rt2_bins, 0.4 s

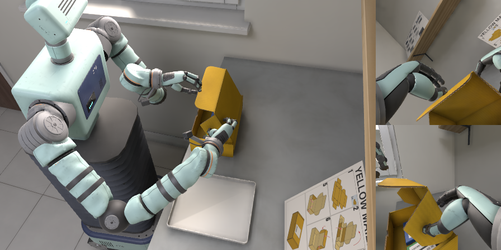R 521 -25 156, -28 78 -55, 82 50 29, 50, tips 12 5 105, 17 64 106, 4 72 105. L 440 36 248, 70 10 -70, -70 -11 -71, 6, tips 14 -33 103, 18 -52 105, 3 -52 105. Base. Camera 615 -694 952, -19 63 -76, 98 18 -9

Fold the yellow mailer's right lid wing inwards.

0 128 128 128 128 128 128 92 128 128 128 128 134 128 128 128 128 125 128 130 128 128 128 217 128 132 129 128 128 128 128 128 128 128 128 128
